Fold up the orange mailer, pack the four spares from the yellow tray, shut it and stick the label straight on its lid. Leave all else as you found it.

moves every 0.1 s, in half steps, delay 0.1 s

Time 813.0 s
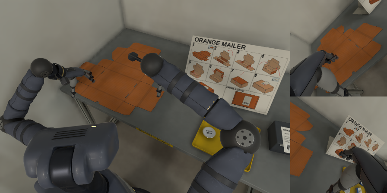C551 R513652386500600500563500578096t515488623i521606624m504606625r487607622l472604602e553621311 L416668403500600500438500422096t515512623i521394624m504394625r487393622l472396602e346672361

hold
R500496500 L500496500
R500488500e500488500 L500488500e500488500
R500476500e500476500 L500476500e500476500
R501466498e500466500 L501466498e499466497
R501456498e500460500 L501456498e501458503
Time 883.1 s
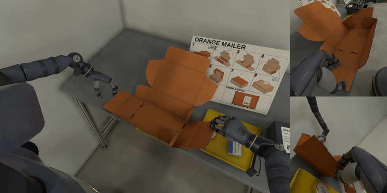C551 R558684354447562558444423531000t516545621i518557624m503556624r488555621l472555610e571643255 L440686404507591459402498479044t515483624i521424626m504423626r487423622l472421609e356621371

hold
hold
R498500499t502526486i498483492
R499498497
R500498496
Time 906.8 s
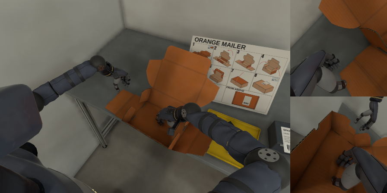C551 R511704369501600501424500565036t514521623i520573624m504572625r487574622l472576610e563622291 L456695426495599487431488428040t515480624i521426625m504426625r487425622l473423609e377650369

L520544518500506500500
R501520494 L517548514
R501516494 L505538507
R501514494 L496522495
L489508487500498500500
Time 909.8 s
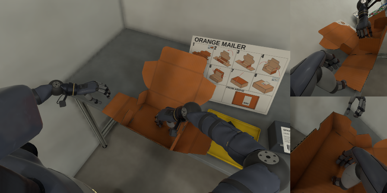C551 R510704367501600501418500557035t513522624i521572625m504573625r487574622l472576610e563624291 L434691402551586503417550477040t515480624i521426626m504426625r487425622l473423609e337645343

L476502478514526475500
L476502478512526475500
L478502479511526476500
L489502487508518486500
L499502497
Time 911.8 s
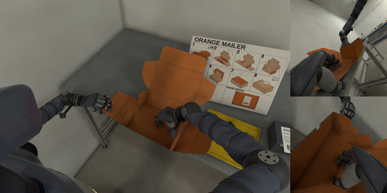C551 R510704367501600501418500557035t514522624i521572625m504573625r487574622l472576610e563624291 L437701393575565485437576513040t515481624i521426626m504426625r487425622l473423609e356669339

L527432513502510513500
L539426508503516515500e494460545
L547426498504520518500
L551428490506520519500
L557432483506520517500t499498500
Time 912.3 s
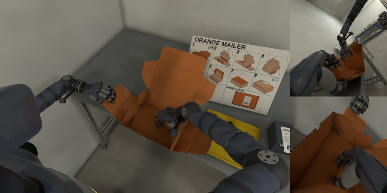C551 R510704367501600501418500557035t514522624i521572625m504573625r487574622l472576610e563624291 L445683393564574479430567524042t515482625i521426626m504426625r487425622l473423609e354661348

L563440477506518515500t499497500
L567448473506516515500
L573460467506514515500
L574470465507514513500t499497499
L570480468506514510500e546494532
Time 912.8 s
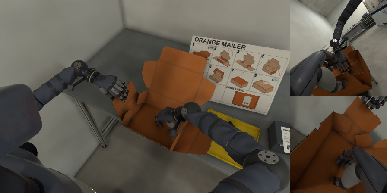C551 R510704367501600501418500557035t514522624i521572625m504573625r487574622l472576610e563624291 L462670384549584475426555539040t515481625i521426626m504426625r487425622l473423609e362656359

L560486474504512509500
L535494487
L507500499t500498500
L474510518497494496500
L448520533495490493500
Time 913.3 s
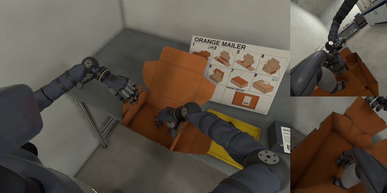C551 R510704367501600501418500557035t514522624i521572625m504573625r487574622l472576610e563624291 L470667380543587474426550545039t514480624i521426626m504426625r487425622l473423609e371655364

L428532545494486490500
L420538550494484490500t501500500
L420542550494482490500t501501500
R503522495 L420542545495484488500l500501500e455498466
R503498495 L415526542495490488500
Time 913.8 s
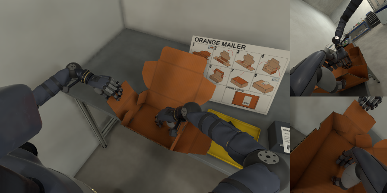C551 R510704367501600501418500557035t514522624i521572625m504573625r487574622l472576610e563624291 L451675391554581477426559532039t515479624i521426626m504426625r487425622l473423609e358655356

R505466496t502501500m500499500r500499500l500499500 L412510540494496485500t500497500i500504500m500504500r500504500l500503500
R511430501t501505499i500498500m500498500 L421508536494498485500t500494499i500504499m500501500l500504500
R515408502t500501500r500498500l500498500 L433516530495498488500t500498500i500503500m500502500r500503500l500502500
R520404504499500502500t500503500i500499500m500500501l500498500 L450522525497496489500t500497500i500505500m500505500r500505500l500504500
R531412510t500499501i500499501m500499501r500498500 L462526523496496491500i500504500m500505500l500504500
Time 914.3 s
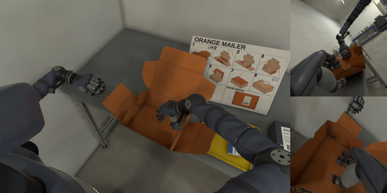C551 R512689367500600500418500557032t515524624i521571625m504571625r487573622l472575610e566617289 L430679401565572476433569525032t515476624i521430625m504428625r488429622l473426609e352655351

R550438521496498503500t500502500i500499500l500498500 L481518514t500497500i500503500m500504500l500504500
R569464531494496503500t500498500m500499500 L494508506t500497500i500502500m500501500
R581486540491494504500t500499500 Lt501488497i500506498m500502499
R583498544491494504500 L503500499500500500500t500499500i500501500m500501500
R580504542493494505500 Lt500494499i500503500m500503500
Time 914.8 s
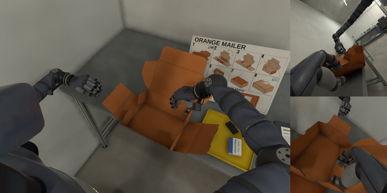C551 R529677374497600495416500555032t515524624i521570625m504571626r487571622l472573610e566613289 L427682403568570476434572523018t516468623i521437624m504433625r488433621l473431610e354657351

R569504536495494504500 Lt499506502i500496501m500499501
R541502520497496501500 Lt499504501m500499500
R515500506 Lm500499500
hold
hold
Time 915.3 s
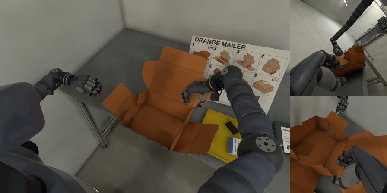C551 R540677380495600492414500552032t515523624i521570625m504571626r487571622l472573610e559617297 L427682404568569476435572523024t515473624i521433625m504433625r488433621l473431610e354657351

hold
hold
L498500499
R500500500 L498498499
R500500500
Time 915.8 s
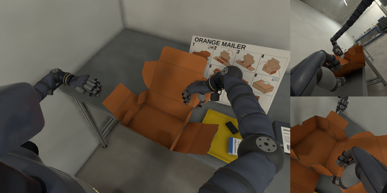C551 R540677380495600492414500552032t515523624i521570625m504571626r487571622l472573610e559617297 L427682403568569476435572523025t515473624i521433625m504433625r488433621l473431610e354657351

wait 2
Lt500501501i500498501
Lt500509502i499489503m500507496r500505498l500501499
Lt500523502i497475502m501519478r501518485l503514494
Lt500532499i495468498m502521462r502528464l506527480
Lt500530497i495473496m502512460r502520454l507528462
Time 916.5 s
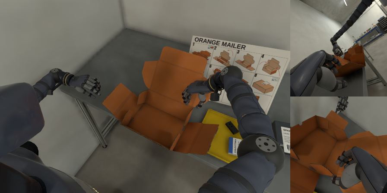C551 R540677380495600492414500552032t515523624i521570625m504571626r487571622l472573610e559617297 L427682403568569476435572523041t515488627i519415628m504448611r488446612l475440606e354657351

Lm501504472r501507466l502515459
Lm500501488r500499481l500503473
Lm500501495l500498490
Lr500500495l500500496
Ll501500498
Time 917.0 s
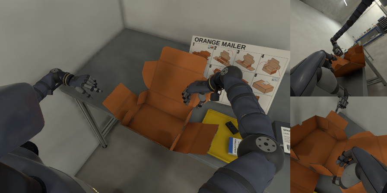C551 R540678380495600492414500552032t515523624i521570625m504571626r487571622l472573610e559617297 L427682403568569476435572523071t515512623i515396624m506456575r490460568l478461562e354657351

hold
R494506494 L499504497498496499500t500499500i500499500
R480526478 L498512492496486500500e477498480
R470544463 L495520488491476500500t500498501i500501501
R472544464502500501500 L494522485488470500500
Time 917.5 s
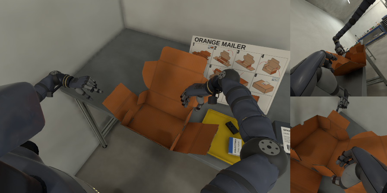C551 R538681377495600492414500552032t515523624i521570625m504571626r487571622l472573610e561618296 L427684403569569479433573517070t515511623i515395624m506456575r490460566l479461560e352657349

R482534474t500504500i500497501m500496500r500496500l500496499 L497524485488470498500t500498501i500503501e473518446
R491518488 L499526486489470499500e480522445
R496506498t500504500i500496500m500494500r500495500l500495500 L503530486489472499500t500498500i500501500e487526445
R499500502t500504500i500494500m500495500r500495500l500495500 L516534479491480500500t500498500
Rt500504500i500494500m500494500r500495500l501495500 L530538475494486499500t500499500
